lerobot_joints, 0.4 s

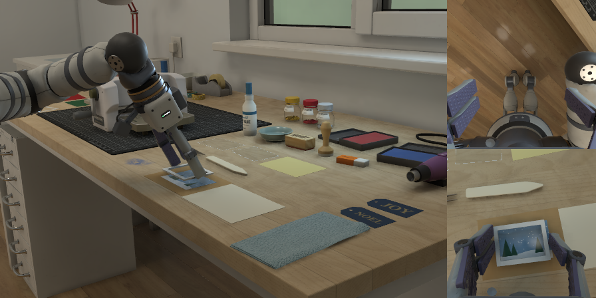R joints 111 -15 -107 131 111 -96 -56, 335 -488 33, 31 -32 -90, -80 -60 -6, 82. L joints 165 7 94 74 -47 -108 76, 344 -10 276, 0 0 -100, 0 -100 0, 120. Torso joints 312. Camera -611 -758 324, 94 20 -26, 20 -98 -4
{"right_j1.pos": 111.3, "right_j2.pos": -15.5, "right_j3.pos": -107.5, "right_j4.pos": 130.7, "right_j5.pos": 111.0, "right_j6.pos": -95.8, "right_j7.pos": -55.7, "right_grip.pos": 68, "left_j1.pos": 165.3, "left_j2.pos": 6.9, "left_j3.pos": 93.5, "left_j4.pos": 74.5, "left_j5.pos": -47.2, "left_j6.pos": -108.2, "left_j7.pos": 76.2, "left_grip.pos": 100, "t1.pos": 312.4}

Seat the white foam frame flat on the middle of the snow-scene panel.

{"right_j1.pos": 110.3, "right_j2.pos": -15.8, "right_j3.pos": -105.5, "right_j4.pos": 131.3, "right_j5.pos": 112.9, "right_j6.pos": -94.8, "right_j7.pos": -56.1, "right_grip.pos": 68, "left_j1.pos": 165.3, "left_j2.pos": 6.9, "left_j3.pos": 93.5, "left_j4.pos": 74.5, "left_j5.pos": -47.2, "left_j6.pos": -108.2, "left_j7.pos": 76.2, "left_grip.pos": 100, "t1.pos": 312.4}
